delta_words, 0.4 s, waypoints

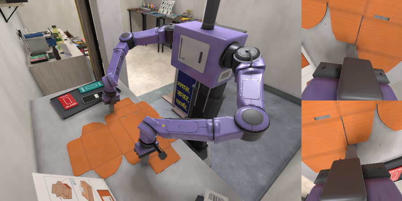R -251 652 708, -12 99 -7, -82 -14 -55, 0. L -30 652 366, -12 99 -9, 83 15 54, 0. Base. Camera 1465, 0 63 78, 100 0 0

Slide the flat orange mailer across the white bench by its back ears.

R left 6 up 31 away 1 ccw 1 L right 12 up 10 near 6 ccw 2 B500500500
